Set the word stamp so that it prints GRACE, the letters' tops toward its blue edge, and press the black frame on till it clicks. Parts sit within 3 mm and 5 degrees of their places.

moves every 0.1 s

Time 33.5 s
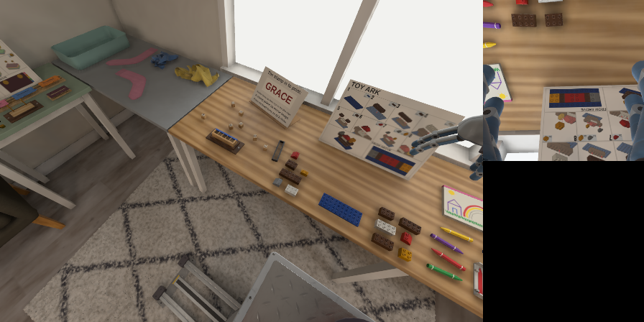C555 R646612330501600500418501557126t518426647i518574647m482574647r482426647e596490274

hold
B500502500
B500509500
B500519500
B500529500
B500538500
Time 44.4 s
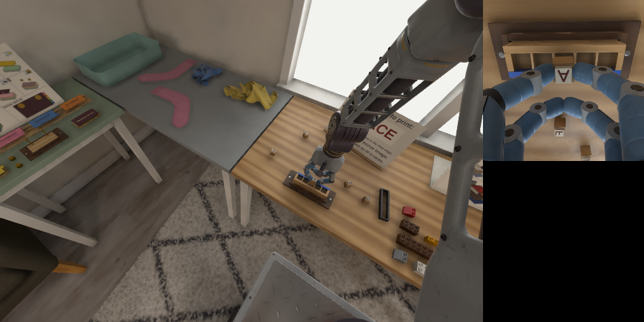C555 R570653340500600500417501556014t518485646i518516646m482506642r482494642e563503303

hold
R500500501500500500500
hold
R499502500
R499503500
R499505500
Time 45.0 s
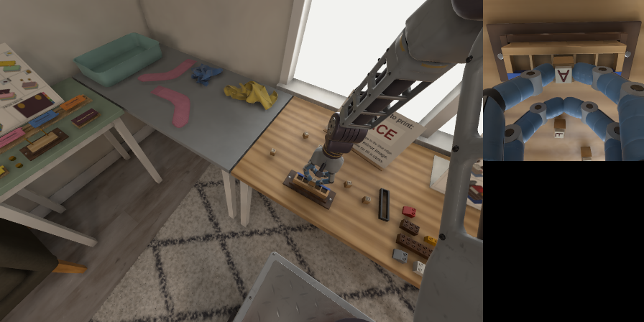C555 R570654340500600500417500556014t518486646i518516646m482506642r482494642e563504303

R500506500
R500506500
R500506500
R500505500
hold
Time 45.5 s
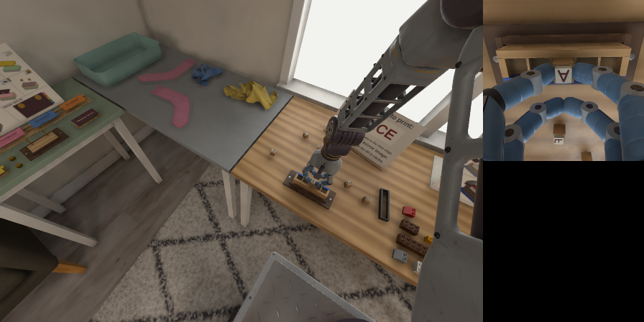C555 R570657340500600500417500556014t518486646i518516646m482506642r482494642e563506305

R500501500
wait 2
Rt500513495i500480492m500490495r500510495
R500501500t500506498i500491497m500496498r500504498
Rt500500499i500500501m500500501r500500501
Rt500500499i500501500m500501500r500499500
Rt500499500
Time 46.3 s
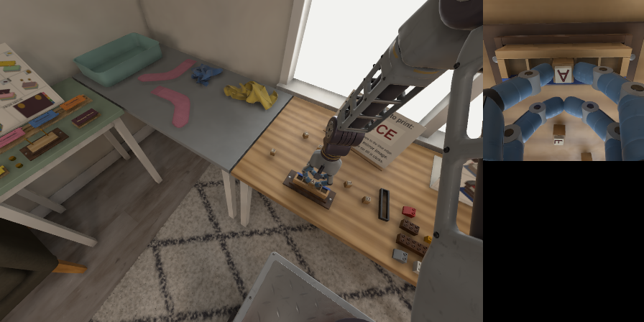C555 R569657340500600500417500556017t518484646i518517646m482507643r482493643e563506305

Ri500501499m500501499r500499499
Rt500498500i500502499m500502499r500498499
R500499500t500494500i500506500m500508501r500492501
R500495500t500489500i500510500m500515503r500485503
R500490500500501500500t500488501i500512501m500518504r500482504
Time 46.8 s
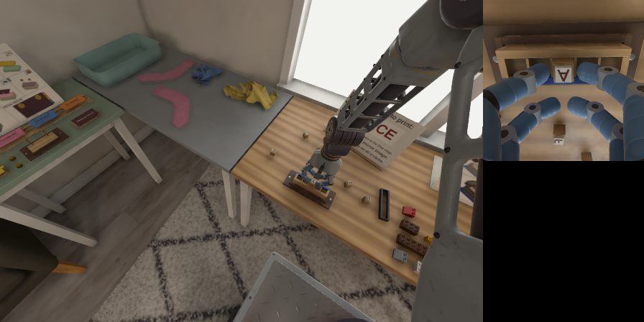C555 R569656340500600500417500556029t518478646i518523646m482514643r482486643e563506305

R500486501500503500500t500493501i500508501m500515503r500485503
R501485503500506500500i500504501
R503489508500516500500t500499500m500505501r500495501
R505494513500527500500
R507499517500537500500
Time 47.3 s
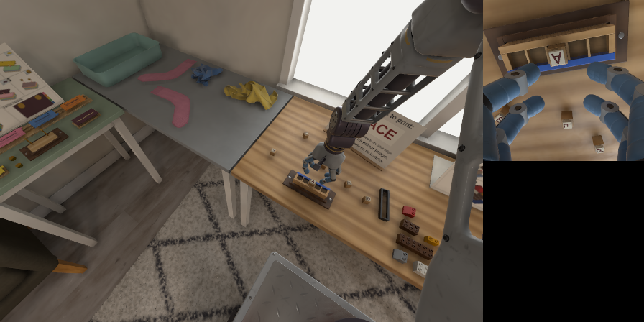C555 R571650343500600500432500573044t518470647i518530647m482529647r482471647e563503302

R507500520500543500500m500501500
R508500522500546500500
R508500522500546500500
R509500521500546500500
R508500521500546500500
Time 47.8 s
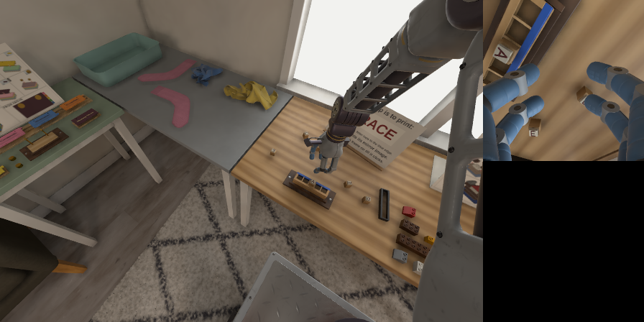C555 R575650353500600499504501600045t518470647i518530647m482530647r482471647e565507305

R508500522500547500500
R508501522500547500500
R508500522500546499500
R508500521500546499500
R508500521500546500500
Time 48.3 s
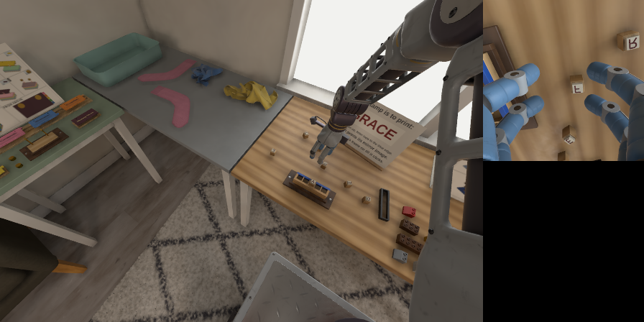C555 R579651363500600499571501571045t518470647i518530647m482530647r482471647e567513309

R508500521501546500500
R508500522500546500500
R508500522500546500500
R508503521500545500500
R507505519500543499500
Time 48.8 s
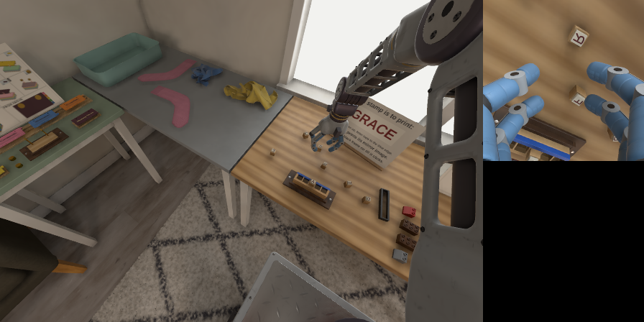C555 R583651374499600500600501496045t518470647i518530647m482530647r482471647e569519312

R506511516500536500500
R505515513500527500500
R503517507500516500500
R501516503501507499500
R500510501
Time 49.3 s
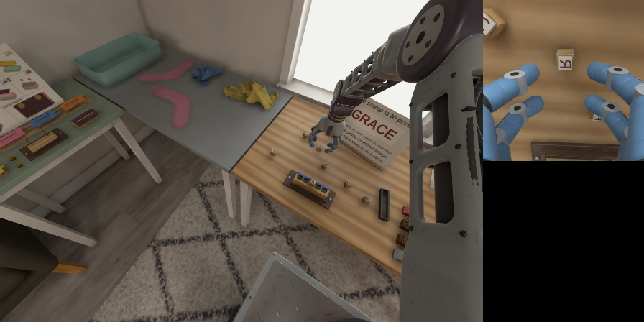C555 R585658381500600500586500449045t518470647i518530647m482530647r482471647e570528316

R500505500500500500500
hold
hold
R500507499500501500500t500502500i500498500m500498500r500502500
R501514498t500505500i500494500m500494500r500506500
